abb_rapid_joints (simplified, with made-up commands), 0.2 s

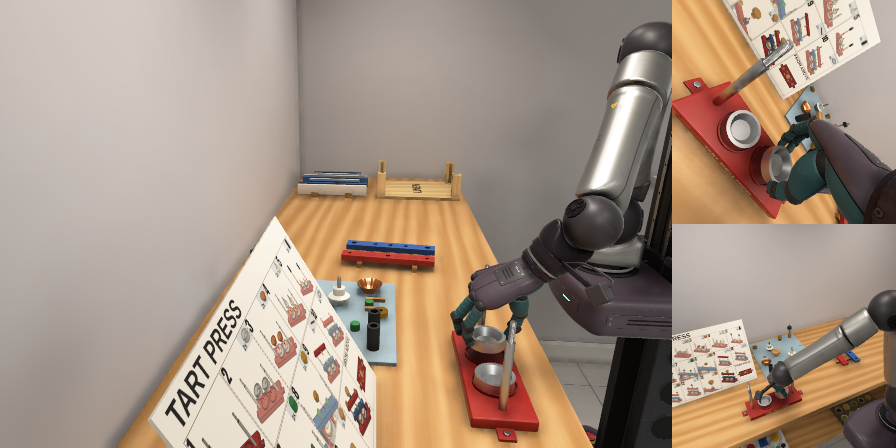R joints -73 22 -12 109 -48 49 78, 363 323 59, 5 -30 -95, 98 17 0, 50, tips 15 12 125, 24 76 125, 6 77 126, -10 43 56, -22 41 51. Torso joints 565. Base. Camera 540 1051 488, 8 -94 -32, -100 -9 0
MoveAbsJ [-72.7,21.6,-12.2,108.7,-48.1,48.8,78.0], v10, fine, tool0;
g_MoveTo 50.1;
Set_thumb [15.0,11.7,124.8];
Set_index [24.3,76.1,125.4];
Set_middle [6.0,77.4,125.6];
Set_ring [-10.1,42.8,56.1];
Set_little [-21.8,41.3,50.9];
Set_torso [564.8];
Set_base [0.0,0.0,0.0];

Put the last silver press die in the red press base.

MoveAbsJ [-72.6,21.8,-12.2,108.8,-48.2,48.6,78.2], v10, fine, tool0;
g_MoveTo 35.1;
Set_thumb [16.3,29.9,122.7];
Set_index [23.4,67.4,124.2];
Set_middle [6.4,68.3,123.8];
Set_ring [-10.2,43.1,55.9];
Set_little [-21.4,41.3,50.8];
Set_base [0.0,0.2,0.0];
